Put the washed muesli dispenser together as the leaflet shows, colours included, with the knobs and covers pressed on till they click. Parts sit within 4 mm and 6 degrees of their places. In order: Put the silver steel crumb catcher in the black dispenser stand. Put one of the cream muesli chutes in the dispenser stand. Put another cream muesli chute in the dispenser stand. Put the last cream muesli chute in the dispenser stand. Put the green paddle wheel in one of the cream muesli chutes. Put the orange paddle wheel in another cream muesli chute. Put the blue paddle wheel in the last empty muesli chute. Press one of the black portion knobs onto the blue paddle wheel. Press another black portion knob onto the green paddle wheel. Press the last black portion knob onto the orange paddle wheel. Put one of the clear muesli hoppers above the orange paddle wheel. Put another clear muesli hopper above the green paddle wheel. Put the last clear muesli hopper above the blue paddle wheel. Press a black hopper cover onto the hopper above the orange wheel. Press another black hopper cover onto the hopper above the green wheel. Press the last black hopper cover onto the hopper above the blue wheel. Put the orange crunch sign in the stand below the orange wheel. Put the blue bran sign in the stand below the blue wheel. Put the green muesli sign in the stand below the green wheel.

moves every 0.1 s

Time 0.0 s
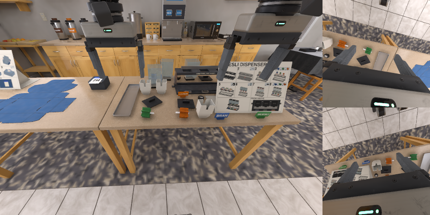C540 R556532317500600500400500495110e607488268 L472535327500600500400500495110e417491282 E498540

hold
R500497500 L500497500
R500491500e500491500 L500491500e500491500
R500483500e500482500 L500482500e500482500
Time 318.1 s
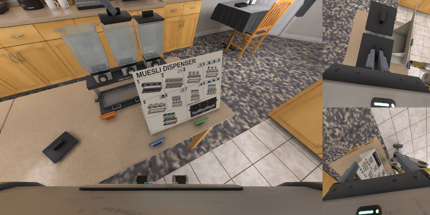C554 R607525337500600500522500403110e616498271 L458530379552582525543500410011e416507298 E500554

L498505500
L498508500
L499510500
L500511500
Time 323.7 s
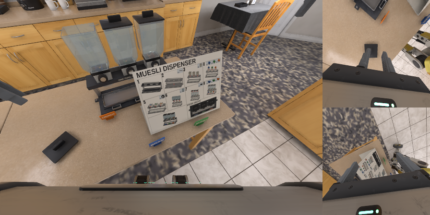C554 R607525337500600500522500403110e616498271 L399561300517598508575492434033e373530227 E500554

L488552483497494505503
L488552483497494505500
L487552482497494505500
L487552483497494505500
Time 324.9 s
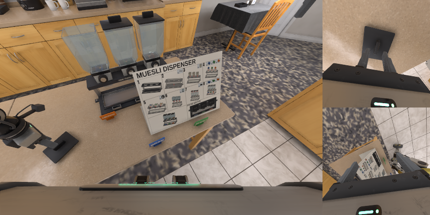C554 R607526337500600500522500403110e616498271 L387614284500600500587500450036e375534217 E500554

hold
L500508500500499501500e498494508
L501516500e496489512
L501521500500500500500e497492515
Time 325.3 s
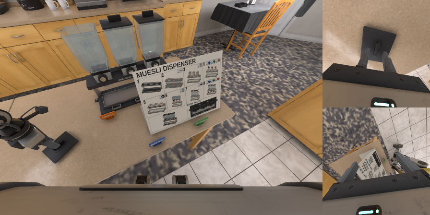C554 R607525337500600500522500403110e616497271 L388617283500600500587500451036e374531219 E500554

L500521500e497494515
L499516500
L500509500
hold
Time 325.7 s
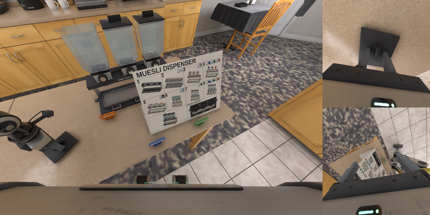C554 R607525337500600500522500403110e616497271 L387623283500600500587500451036e373530224 E500554

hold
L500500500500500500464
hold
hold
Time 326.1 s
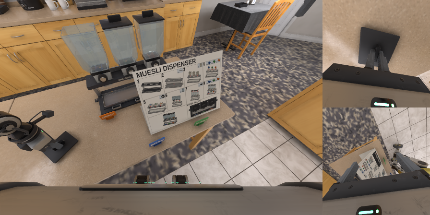C554 R607525337500600500522500403110e616497271 L387623283500600500587500451011e373530224 E500554

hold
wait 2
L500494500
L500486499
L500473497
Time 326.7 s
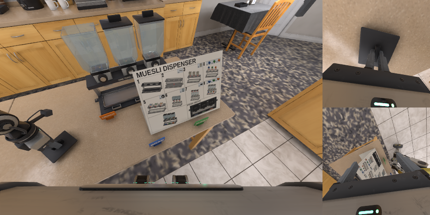C554 R607525337500600500522500403110e616497271 L388621283500600500587500451011e373530222 E500554

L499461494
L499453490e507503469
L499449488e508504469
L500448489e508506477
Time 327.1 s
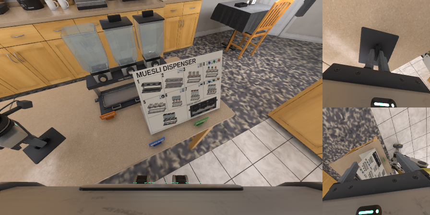C554 R607525337500600500522500403110e616497271 L387602280500600501587501451012e376531210 E500554

L501449493499501500500
L505452505499504500500
L510456517499507500500
L514458528499509500500
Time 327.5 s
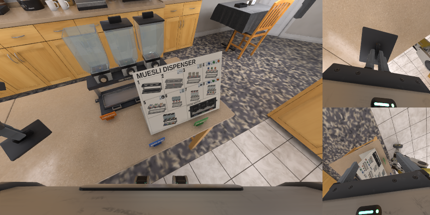C554 R607526337500600500522500403110e616498271 L389582281500600500584500446011e376532211 E500554

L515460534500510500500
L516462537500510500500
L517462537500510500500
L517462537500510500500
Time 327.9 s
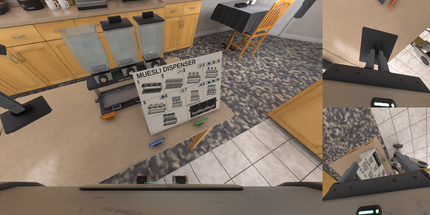C554 R607526337500600500522500403110e616498271 L396565297500600500575500434011e373527231 E500554

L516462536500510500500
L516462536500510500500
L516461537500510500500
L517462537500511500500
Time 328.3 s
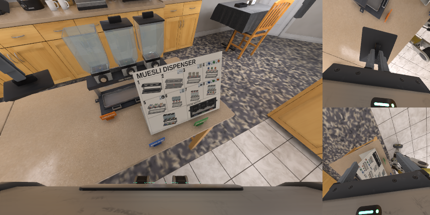C554 R607526337500600500522500403110e616498271 L403548312500600499565500424011e375521252 E500554

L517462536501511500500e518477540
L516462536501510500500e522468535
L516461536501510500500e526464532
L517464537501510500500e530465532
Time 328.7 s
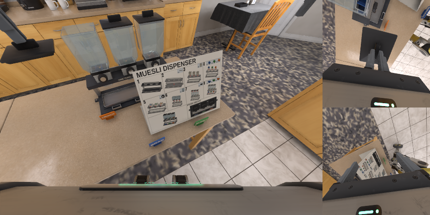C554 R607525337500600500522500403110e616497271 L410530328500600500552500414011e385507269 E500554

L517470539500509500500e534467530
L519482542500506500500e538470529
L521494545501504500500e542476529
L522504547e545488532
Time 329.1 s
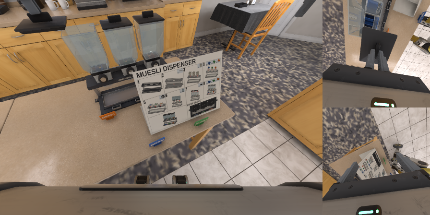C554 R607525337500600500522500403110e616498271 L418522346500600499543499410011e401494282 E500554

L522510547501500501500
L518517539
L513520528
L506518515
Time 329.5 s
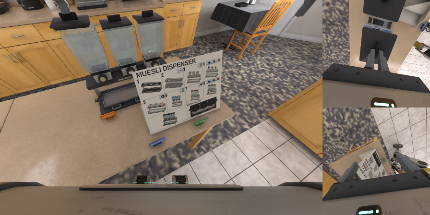C554 R607525337500600500522500403110e616497271 L426527362500600500543500410011e419496294 E500554

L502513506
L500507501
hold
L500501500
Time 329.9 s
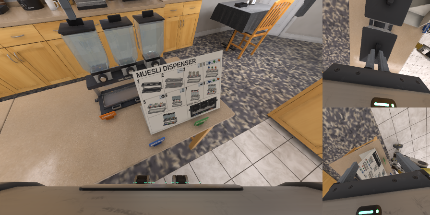C554 R607525337500600500522500403110e616497271 L426530364499600500543500410011e419497295 E500554

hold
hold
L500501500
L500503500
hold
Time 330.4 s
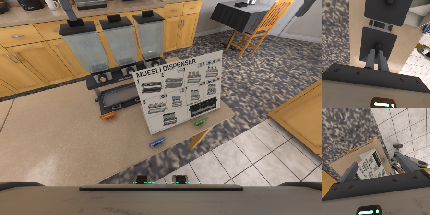C554 R607525337500600500522500403110e616498271 L426531364500600500543500410011e419498295 E500554

hold
L499502500500500500511
hold
hold
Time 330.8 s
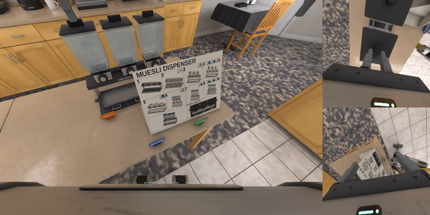C554 R607525337500600500522500403110e616497271 L426531364500600500543500410022e418498295 E500554

hold
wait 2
L500503500
L501507500
L500510500
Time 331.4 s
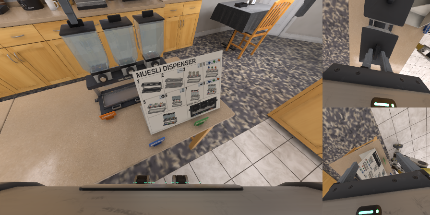C554 R607525337500600500522500403110e616497271 L426533364500600500543500410022e417498295 E500554

L500509500
L500505500
hold
hold
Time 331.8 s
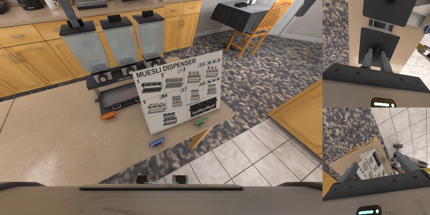C554 R607525337500600500522500403110e616497271 L426535364500600500543500410022e416499295 E500554

L500500500500500500478
hold
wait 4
L500503500
L500506500
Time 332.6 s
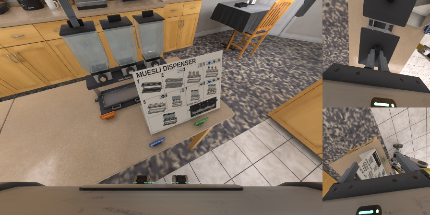C554 R607525337500600500522500403110e616497271 L426535364500600501543501410011e416499295 E500554

L500510500
L500514501
L499516501
L499518502
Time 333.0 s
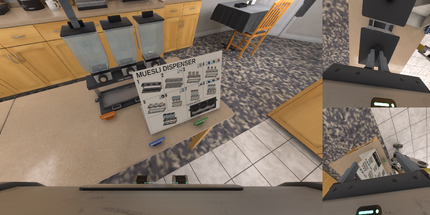C554 R607525337500600500522500403110e616498271 L426535364500600501543501410011e415500295 E500554

L499518502
R499500502500500500500
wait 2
L499515502
L499511502
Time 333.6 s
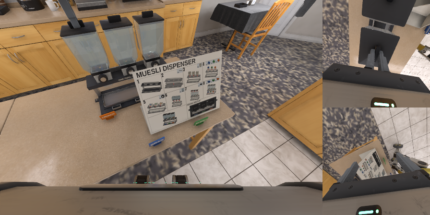C554 R607525337500600500522500403110e616498271 L426535364500600501543502410011e415500295 E500554

L499506502
L500501501
L500498501
L500495500
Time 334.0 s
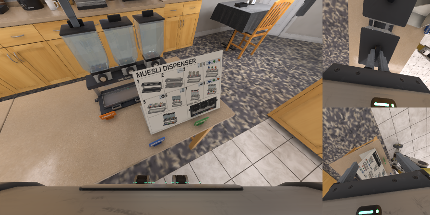C554 R607525337500600500522500403110e616497271 L426535364500600500543500410011e416499295 E500554

R500500500 L500494500
L500496500500500500500
hold
L500499500
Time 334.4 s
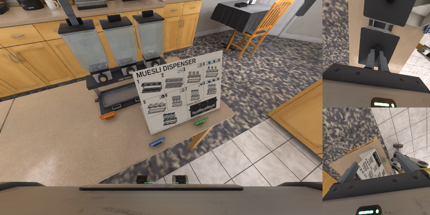C554 R607525337500600500522500403110e616497271 L426534364500600500543500410011e417499295 E500554

hold
hold
L501502500
L501505500
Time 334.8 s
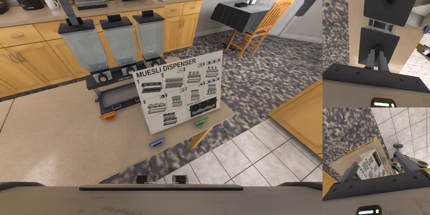C554 R607525337500600500522500403110e616497271 L426534364500600500543500410011e417499295 E500554

L500504500
L499502500500500500516
hold
hold
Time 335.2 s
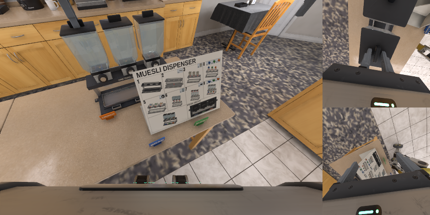C554 R607525337500600500522500403110e616498271 L426535364500600500543500410027e416500295 E500554

hold
L500500499
hold
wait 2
L500495500
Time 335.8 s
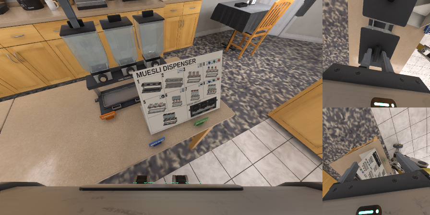C554 R607525337500600500522500403110e616498271 L426535364500600500543500410027e416500295 E500554

L500489500
L501482496500500499500
L501479489501500498500
L500482477502500497500
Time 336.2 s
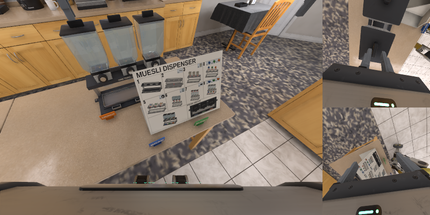C554 R607525337500600500522500403110e616498271 L427529361501600501543500410027e416497293 E500554

L500489465502500495500
L501495455503500493500
L502500450503500492500e451506459
L502507453503500492500e458511461
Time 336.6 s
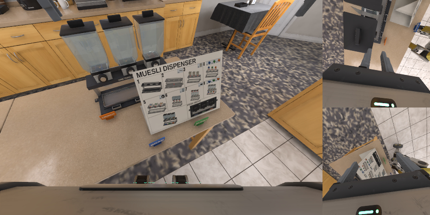C554 R607525337500600500522500403110e616498271 L427526344510599506543501410027e396497278 E500554

L502516460503500492500e465517465
L502530472502500492500
L502542483502500492500
L502549489503500492500
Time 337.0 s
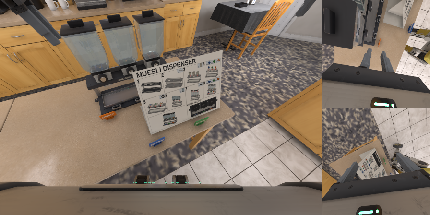C554 R607525337500600500522500403110e616498271 L428537331520597510543500410027e383506266 E500554

L502551491503500492500
L502552492503500492500
L502552492503500492500
L501551492504500493500
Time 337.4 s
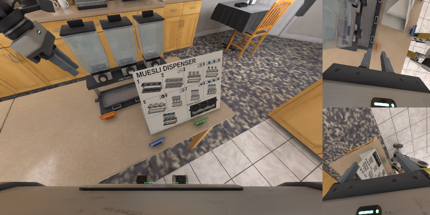C554 R607525337500600500522500403110e616497271 L429560328532594515543500410027e377518257 E500554

L501551492504500493500
L502551492503500492500
L502551492503500492500
L501550493504499492500
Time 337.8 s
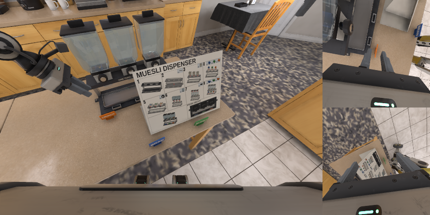C554 R607525337500600500522500403110e616497271 L430582324542589519543500410027e374525249 E500554

L501550492504499493500e497508492
L501547493503500494500e499506498
L501543494503500494500e500505503
L500532496502500496500
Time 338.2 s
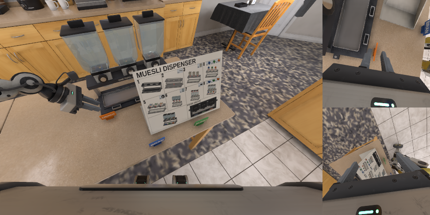C554 R607525337500600500522500403110e616498271 L430603321550583524543500410027e374529248 E500554

L500519498501500498500
L500509499
hold
hold
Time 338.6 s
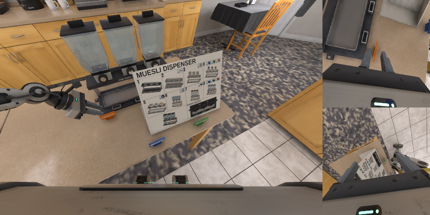C554 R607525337500600500522500403110e616498271 L430608321552582525543500410027e374529249 E500554

hold
L503508501
L505517502
L507524503
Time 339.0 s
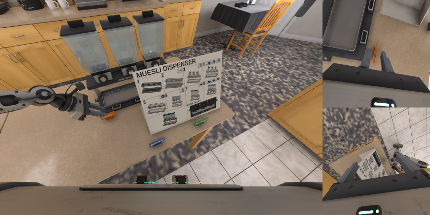C554 R607525337500600500522500403110e616498271 L432613321552582525543500410027e375530251 E500554

L507525503
L505519502
L503510501
L501504501
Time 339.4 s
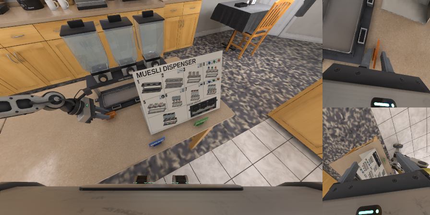C554 R607525337500600500522500403110e616498271 L434620322552582524543500410027e377533257 E500554

hold
hold
L500499500500500500473
hold
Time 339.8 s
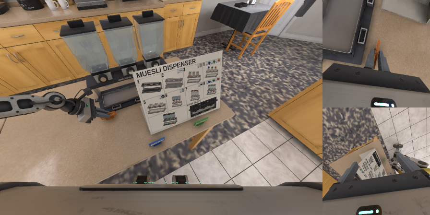C554 R607525337500600500522500403110e616498271 L434620322552582525543500410004e377533257 E500554

hold
hold
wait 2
L500494500
L501487501
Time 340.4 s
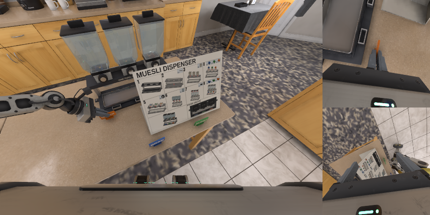C554 R607525337500600500522500403110e616498271 L434618322552582525543500410004e377532256 E500554

L505476504
L511466507
L516458511
L521455513
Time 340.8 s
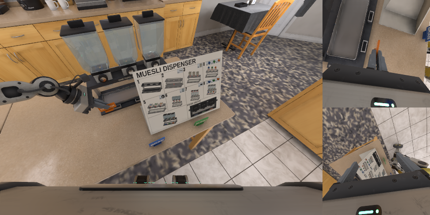C554 R607525337500600500522500403110e616498271 L439603326551582525543500410004e376529255 E500554

Re500500500 L524454515e504486512
L524454516e507484517
L524454516
L525456516
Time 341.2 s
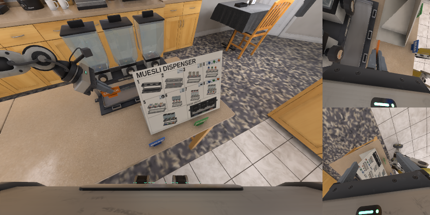C554 R607525337500600500522500403110e616498271 L449583333551582525543500410004e378523261 E500554

L529465519
L534475523
L539487526
L543495529e531489540
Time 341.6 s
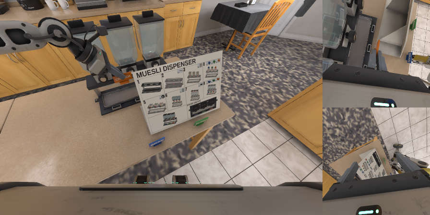C554 R607525337500600500522500403110e616498271 L464574343551582524543500410004e386518275 E500554

L545500530
L545500531
L545500530
L543502530
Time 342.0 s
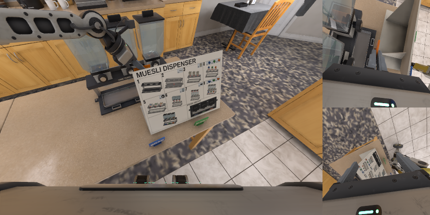C554 R607525337500600500522500403110e616497271 L484573356551582524543500410004e402515291 E500554

L538510527
L531521522
L522535516
L515546511
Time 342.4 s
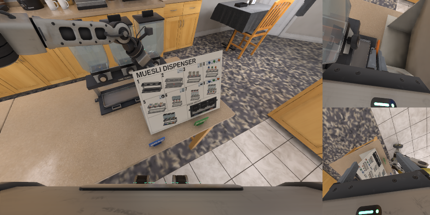C554 R607525337500600500522500403110e616497271 L496584365552582524543500410004e417521301 E500554

L511552509e519527508
L509552507
L506548505
L504541504
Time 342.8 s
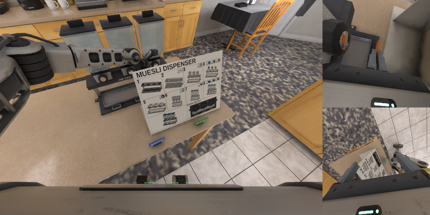C554 R607525337500600500522500403110e616497271 L500605367552582524543500410004e425533304 E500554

L502527503
L501515501
L499506500
hold
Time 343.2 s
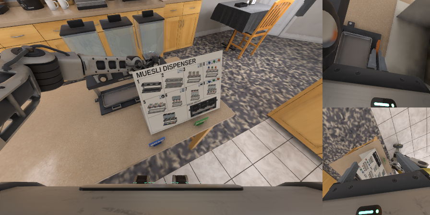C554 R607525337500600500522500403110e616498271 L500611368552582525543500410004e428539304 E500554

hold
L500502500
L500505500
L500507500
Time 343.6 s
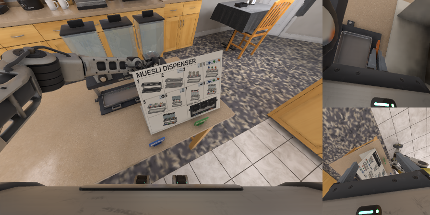C554 R607525337500600500522500403110e616498271 L500613368552582525543500410004e428540304 E500554

L500508500
L500509500
L500509500
L500507500
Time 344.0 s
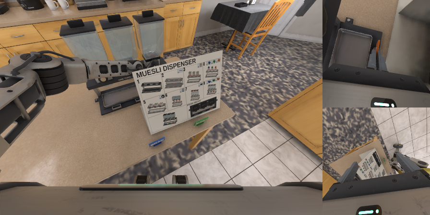C554 R607525337500600500522500403110e616498271 L500616368552582525543500410004e429542304 E500554

L500505500
hold
hold
L500502500500500500513
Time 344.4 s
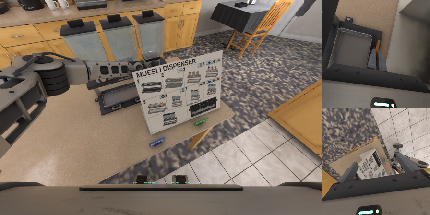C554 R607525337500600500522500403110e616498271 L500617368552582525543500410005e429543304 E500554

hold
L500501500
hold
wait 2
L500494500
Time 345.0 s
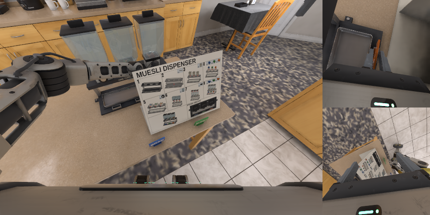C554 R607525337500600500522500403110e616498271 L500617368552582525543500410017e429543304 E500554

L500486500
L500474499
L501464498
L504454498
